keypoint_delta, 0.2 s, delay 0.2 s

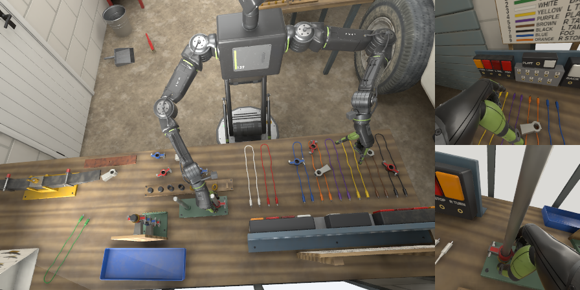R -121 1111 191, 44 90 -4, -9 0 -100, 26, tips 15 19 125, 15 75 125, 7 44 67, -10 42 59, -22 41 53. L 454 959 369, -36 89 -28, -61 0 79, 72, tips 15 12 123, 15 -106 124, 6 -44 74, -10 -40 66, -21 -39 60. Base. Camera 1167, -10 91 41, 99 11 0

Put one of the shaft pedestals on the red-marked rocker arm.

R500499500500499504499499495t500499500i500500500m499500508r500499507l500499505 L500500500t500500500i500500500m500500500r499500501l500500500 B500500500
